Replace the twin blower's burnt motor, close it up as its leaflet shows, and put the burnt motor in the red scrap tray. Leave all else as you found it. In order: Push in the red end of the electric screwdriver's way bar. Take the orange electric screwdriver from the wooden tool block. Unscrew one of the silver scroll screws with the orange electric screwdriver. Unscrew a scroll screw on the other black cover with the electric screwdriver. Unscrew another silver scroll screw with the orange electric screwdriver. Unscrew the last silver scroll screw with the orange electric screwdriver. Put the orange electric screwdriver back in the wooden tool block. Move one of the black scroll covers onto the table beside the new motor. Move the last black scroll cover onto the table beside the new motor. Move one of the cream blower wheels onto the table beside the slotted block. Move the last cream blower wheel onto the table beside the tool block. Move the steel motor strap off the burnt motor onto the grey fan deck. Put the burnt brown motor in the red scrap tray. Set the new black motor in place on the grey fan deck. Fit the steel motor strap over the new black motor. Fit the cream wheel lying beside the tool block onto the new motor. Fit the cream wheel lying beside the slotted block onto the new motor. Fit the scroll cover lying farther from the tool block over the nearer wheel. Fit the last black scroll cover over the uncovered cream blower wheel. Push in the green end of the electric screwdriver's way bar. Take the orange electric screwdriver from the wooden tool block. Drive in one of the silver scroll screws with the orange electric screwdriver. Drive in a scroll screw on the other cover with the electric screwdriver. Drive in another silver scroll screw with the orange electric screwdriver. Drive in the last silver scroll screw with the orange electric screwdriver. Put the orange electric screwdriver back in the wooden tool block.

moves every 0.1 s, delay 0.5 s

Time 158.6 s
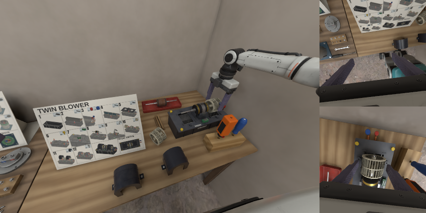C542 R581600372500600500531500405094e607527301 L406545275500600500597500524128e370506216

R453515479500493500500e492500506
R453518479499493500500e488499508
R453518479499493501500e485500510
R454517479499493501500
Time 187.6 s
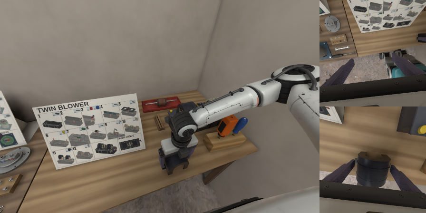C542 R518629303500600500595500530120e588534313 L406544276500600500597500524128e371505216

hold
R500500500500500500460
R500500500500500500490
R500498500500500500490
R500493500500500500490
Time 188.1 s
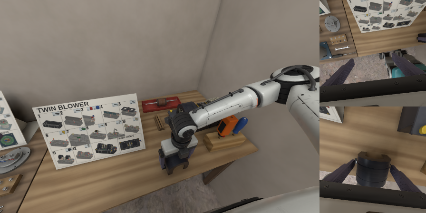C542 R518630303500600500595500531120e588535313 L406544276500600500597500524128e371506216

R500486500
R500475500
R500467500e504479497
R500473500
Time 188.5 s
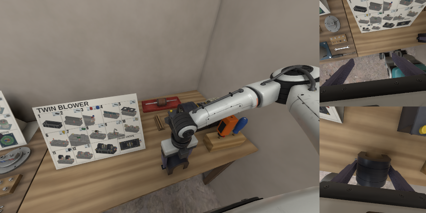C542 R518630303500600500595500531097e588535313 L406544276500600500597500524128e371506216

R500482500
R501492500
R500497500
hold
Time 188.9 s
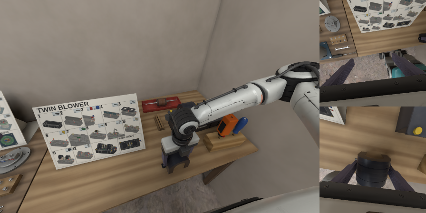C542 R518623303500600500595500531097e589532312 L406544275500600500597500524128e371506216

hold
R500494501
R501487502500501500500
R506477506500505500500
